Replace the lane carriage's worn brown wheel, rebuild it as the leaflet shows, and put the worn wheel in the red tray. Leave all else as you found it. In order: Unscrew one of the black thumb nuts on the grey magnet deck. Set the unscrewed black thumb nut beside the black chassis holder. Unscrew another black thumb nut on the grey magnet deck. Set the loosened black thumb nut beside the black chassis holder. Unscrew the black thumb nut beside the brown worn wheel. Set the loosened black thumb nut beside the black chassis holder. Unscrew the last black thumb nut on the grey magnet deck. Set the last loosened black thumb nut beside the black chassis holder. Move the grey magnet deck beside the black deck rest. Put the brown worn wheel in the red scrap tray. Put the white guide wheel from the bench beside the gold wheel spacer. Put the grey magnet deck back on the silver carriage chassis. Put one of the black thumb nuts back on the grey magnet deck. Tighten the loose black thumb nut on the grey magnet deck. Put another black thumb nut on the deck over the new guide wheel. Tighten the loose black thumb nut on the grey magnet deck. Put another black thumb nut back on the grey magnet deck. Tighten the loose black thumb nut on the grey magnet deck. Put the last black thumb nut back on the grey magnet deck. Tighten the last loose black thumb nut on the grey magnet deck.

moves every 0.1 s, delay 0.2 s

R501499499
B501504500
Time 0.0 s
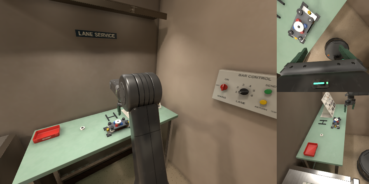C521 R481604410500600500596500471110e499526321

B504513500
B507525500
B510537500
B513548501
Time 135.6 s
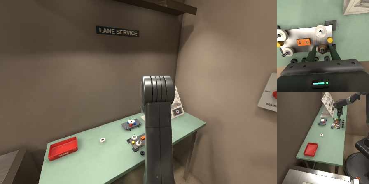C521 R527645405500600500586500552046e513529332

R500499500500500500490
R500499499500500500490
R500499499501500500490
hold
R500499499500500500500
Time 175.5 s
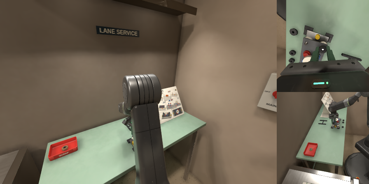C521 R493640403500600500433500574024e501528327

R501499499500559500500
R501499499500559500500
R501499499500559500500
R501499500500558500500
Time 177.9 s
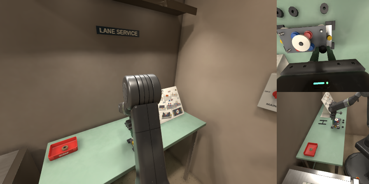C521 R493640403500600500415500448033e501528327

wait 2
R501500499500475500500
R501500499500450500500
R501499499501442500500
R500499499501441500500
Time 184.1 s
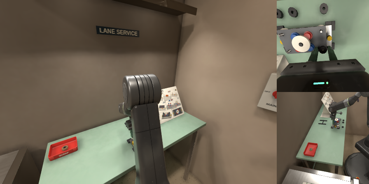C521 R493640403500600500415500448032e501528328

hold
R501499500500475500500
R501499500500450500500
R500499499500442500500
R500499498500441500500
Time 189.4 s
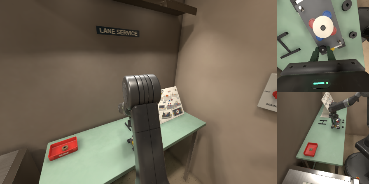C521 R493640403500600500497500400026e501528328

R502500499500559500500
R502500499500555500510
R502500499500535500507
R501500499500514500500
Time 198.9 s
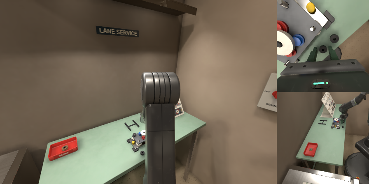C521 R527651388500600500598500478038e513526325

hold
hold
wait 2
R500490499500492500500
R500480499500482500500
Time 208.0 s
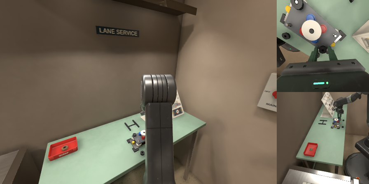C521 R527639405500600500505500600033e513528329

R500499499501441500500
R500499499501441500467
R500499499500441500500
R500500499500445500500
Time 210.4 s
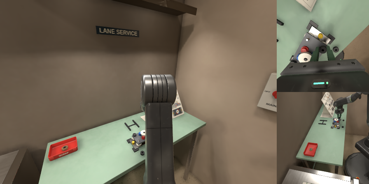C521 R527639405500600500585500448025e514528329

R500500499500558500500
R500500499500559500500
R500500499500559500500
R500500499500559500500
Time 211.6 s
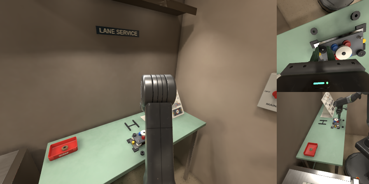C521 R527639405500600500404500473035e513528330

hold
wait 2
R501499499500475500500
R501499499501450500500
R500499499501442500500
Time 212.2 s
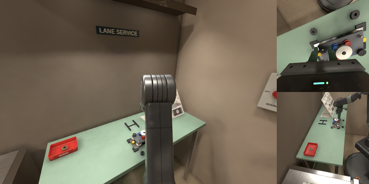C521 R527639405500600500405500469033e514528330

R500499499500441500500
R500499499500441500500
R500499499500441500500
R500499499500441500500
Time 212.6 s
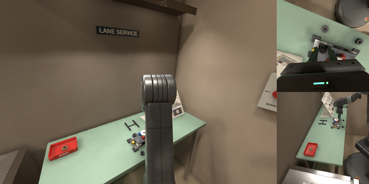C521 R527639405500600500463500407033e514528329

R500499499500441500500
R500499499500441500500
R500499499500441500500
R500499499500441500500
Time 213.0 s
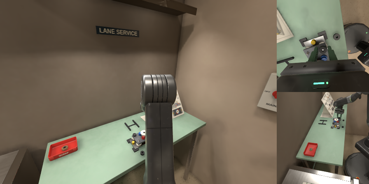C521 R527639405500600500549500413033e514528329

R500499499500441499500
R501499499501441499500
R500499499500441500500
R500499499500441500500
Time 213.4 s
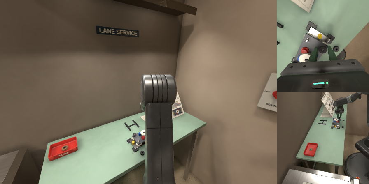C521 R527639405500600500599500484033e513528329

R500500499500441500500
R500499499500441500500
R500499499500441500500
R500499499500441500500
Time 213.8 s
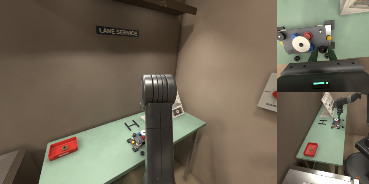C521 R527639405500600500574500567033e514528329

R501500499500441500500
R500499499501441500500
R500499499501441500500
R500499499501441499500
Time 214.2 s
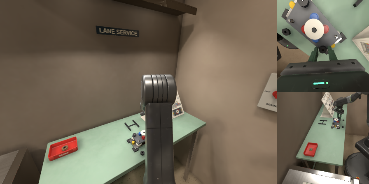C521 R527639405500600500494500600033e514528329

R500499499500441499467
R500499499500441500500
R500499499500445500500
R500499499500466500500
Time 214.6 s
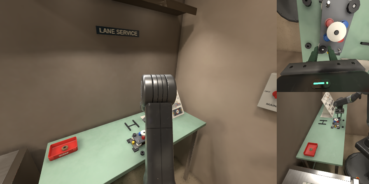C521 R527638405500600500418500557033e513528329

R500499499500493500500
R500499499500524500500
R500499499500547500500
R500499499500557500500
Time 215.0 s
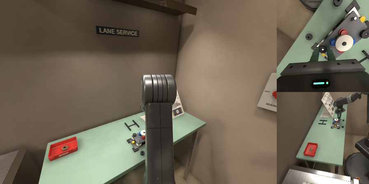C521 R527639405500600500404500527026e513528329

R500499499500559500500
R500499499500559500500
R500499499500559500500
R500499499500559500500
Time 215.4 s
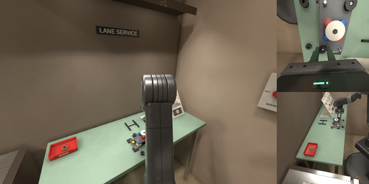C521 R527639405500600500457500590026e513528329

R500499499500558500500
R500499499501558500500
R500499499501559500500
R500499499500559501500
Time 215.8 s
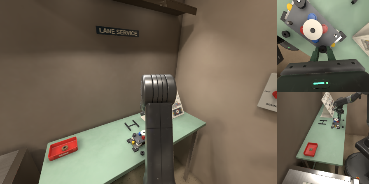C521 R527639405500600500543500590026e513528329

R500499500500559500500
R500500500500559500500
R500500500501559500500
R500500500501559500500
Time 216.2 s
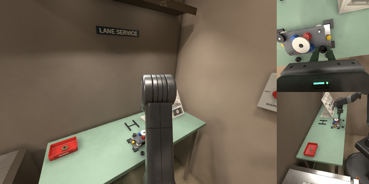C521 R527639405500600499597500523026e514528330

R500500500501559500500
R500500500500559500500
R501500500500558500500
R501500499501558500500
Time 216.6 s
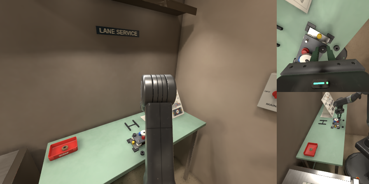C521 R527640406500600500579500439026e513529331

R501500499501559500500
R501500499500559500500
R501500499500559500500
R501500499500559500500
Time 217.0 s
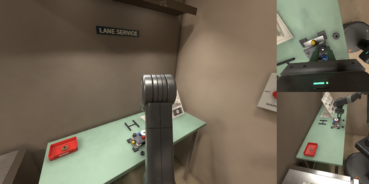C521 R527640406500600500503500400025e514529331

R501500499500559500500
R501500499500559500500
R501500499500555500510
R501500499500535500507
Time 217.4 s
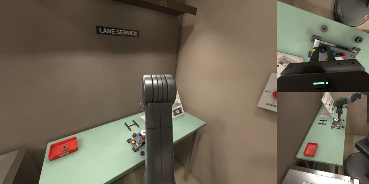C521 R527640406500600500424500435025e514529331

R500499499500513500500
R500499499500503500500
hold
hold
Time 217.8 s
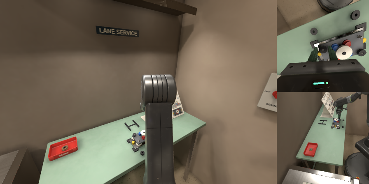C521 R527639405500600500404500473032e514528330

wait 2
R500500499501475500500
R500500499501450500500
R500499499500442500500
R500499499500441500500
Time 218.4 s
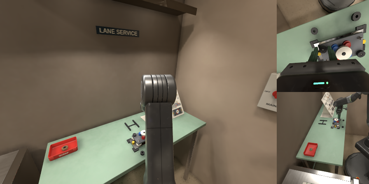C521 R527639405500600500414500450032e514528329

R500499499500441500500
R500499499500441500500
R500499499500441500500
R501499499501441500500
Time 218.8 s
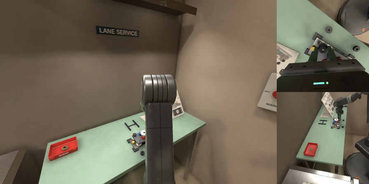C521 R527639405500600500485500401032e514528330

R501499499501441500500
R500499499500441499500
R500500499500441499500
R500500499500441500500
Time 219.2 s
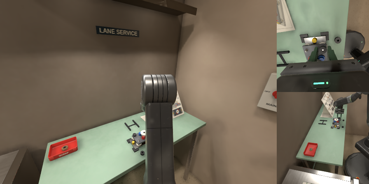C521 R527639405500600501568501426032e514528329

R500499499500441500500
R500499499500441499500
R500499499500441499500
R500499499500441500500
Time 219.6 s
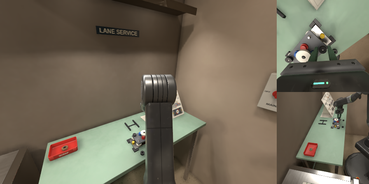C521 R527639405500600500600500507032e514528329

R500499499500441500500
R500500499500441500500
R500500499500441500500
R500499499501441500500
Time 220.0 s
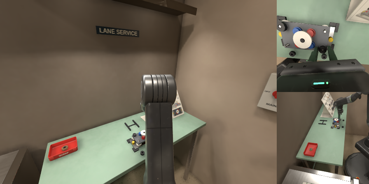C521 R527639405500600500557500582032e514528330

R500499499501441500500
R501499498500441499500
R501499499500441499500
R500499499500441500467
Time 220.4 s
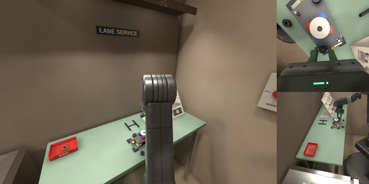C521 R527639405500600500471500596032e514528329

R500499499500441500500
R500499499501445500500
R500499499501466500500
R500500499500493500500
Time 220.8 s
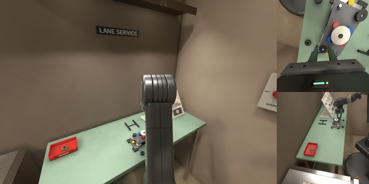C521 R527639405500600500408500538026e514528329

R500500499500524500500
R500500499500548500500
R500500499500557501500
R500500499500558501500
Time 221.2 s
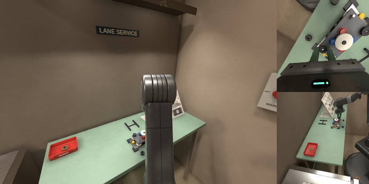C521 R527639405500600500410500544025e514528330

R500500499500559500500
R500500499500559500500
R500500499501559501500
R500500499501559501500
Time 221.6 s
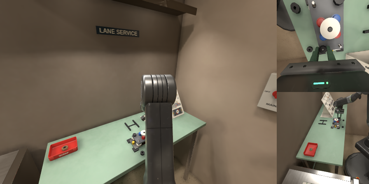C521 R527639405500600500478500597025e513528330

R500500499500559500500
R500500500500559500500
R500500500501559500500
R500500500501559500500
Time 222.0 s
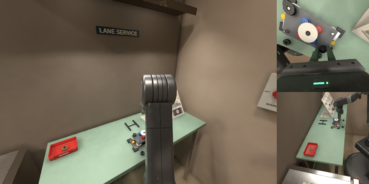C521 R527640406500600500562500579025e513529331

R500500500500558501500
R500500500501558501500
R500500500501559500500
R500500500500559500500
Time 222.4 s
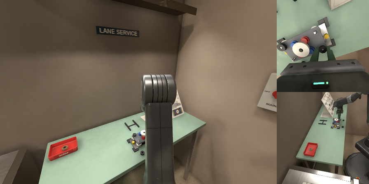C521 R527640406500600500600500502025e513529331

R500500500500559501500
R501500500501559500500
R501500500501559500500
R501500500501559501500
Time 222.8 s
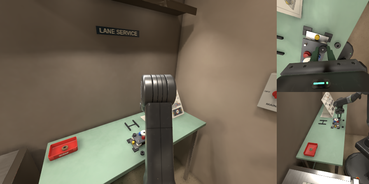C521 R527640406500600500564500423025e513529331

R501500500500558500500
R501500499500558500500
R501500499501559500500
R501500499501559500500
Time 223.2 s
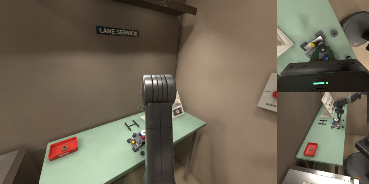C521 R527640406500600500481500402025e514529331

R501500499500559500500
R501500499500555500510
R501500499501535500507
R500500499501514500500
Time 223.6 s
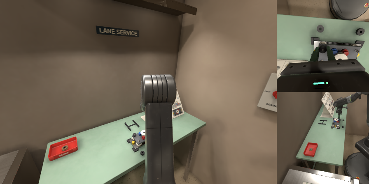C521 R527640406500600500412500453025e514529331

hold
R500500499500500500500
hold
hold
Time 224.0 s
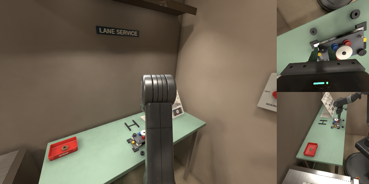C521 R527639405500600500403500474032e514528330

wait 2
R500499499500475500500
R500499499500450500500
R501499499500442500500
R501499499500442500500
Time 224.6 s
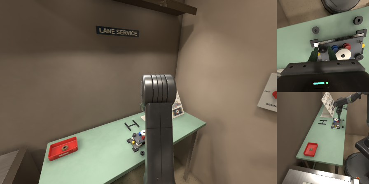C521 R527639405500600500420500441032e513528330

R500499499500441500500
R500499499500441500500
R500500499500441500500
R500500499500441500500
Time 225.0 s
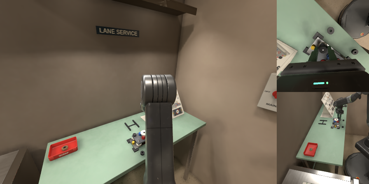C521 R527639405500600500496500400032e514528330

R500499499501441500500
R500499499501441500500
R500499498500441499500
R500499499500441499500
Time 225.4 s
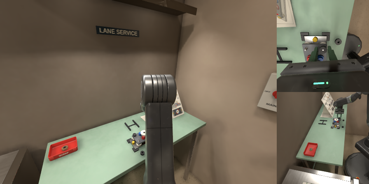C521 R527639405500600501575501434032e514528329

R500499499500441500500
R500499499500441500500
R500500499500442500500
R500500499500442500500
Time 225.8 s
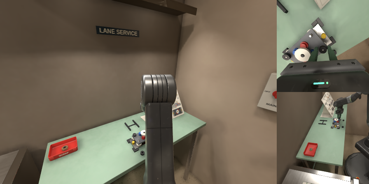C521 R527639405500600500598500518032e514528330

R501499499500441499500
R501499499500441499467
R500499499500441500500
R500499499500445500500
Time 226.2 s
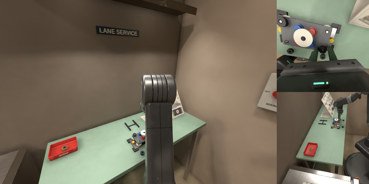C521 R527639405500600500548500587032e513528330

R500499499501467500500
R500499499501494500500
R500499499500524500500
R500499499500548500500
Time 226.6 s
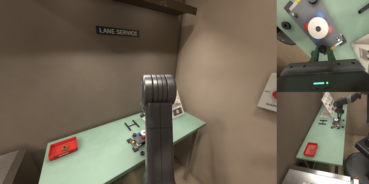C521 R527639405500600500501500600025e514528330

R500499499500558500500
R500499499500559500500
R500499499500559500500
R500499499500559500500
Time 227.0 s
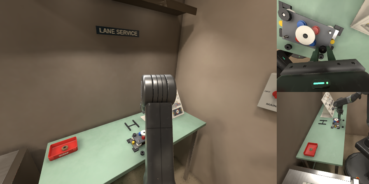C521 R527639405500600500572500569025e514528330

R500499499500559500500
R500499499500559501500
R500499499500559501500
R500499499500559500500
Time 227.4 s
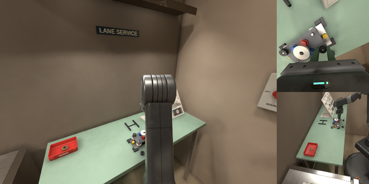C521 R527639405500600500599500487025e514528330

R500499499501559500500
R500499499501559501500
R500499499500560501500
R500499499500556500500
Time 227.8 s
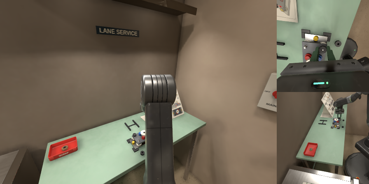C521 R527639405500600500552500415025e513528330

R500499499501535500500
R500499499501514500500
hold
hold
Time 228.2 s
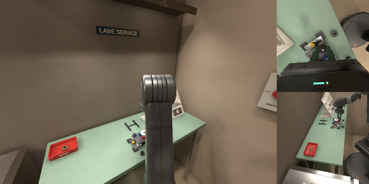C521 R527639405500600500501500400025e513528330

R500499499500516500500
R500499499500530500500
R501499499500523500500
hold
